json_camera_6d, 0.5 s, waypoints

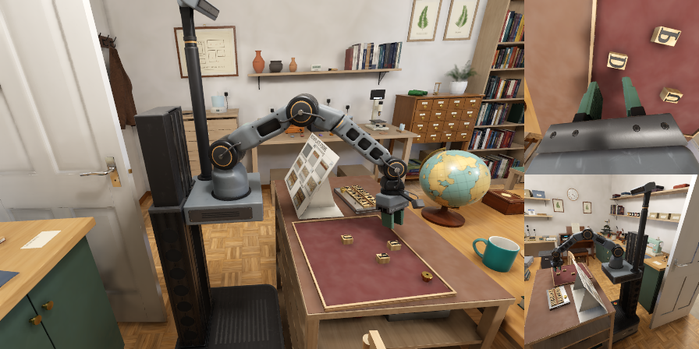R 438 159 844, 12 97 22, -89 20 -41, 34. Base. Camera 574, -3 -93 -38
{"arm": {"position": [0.438, 0.159, 0.844], "rotation": [0.436, 0.142, -0.889, -0.891, 0.204, -0.405], "gripper": 0.034}, "base": [0.000, 0.000, 0.000]}

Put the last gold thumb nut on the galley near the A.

{"arm": {"position": [0.464, 0.232, 0.687], "rotation": [0.783, -0.082, -0.617, -0.564, 0.323, -0.760], "gripper": 0.034}, "base": [0.000, 0.000, 0.000]}
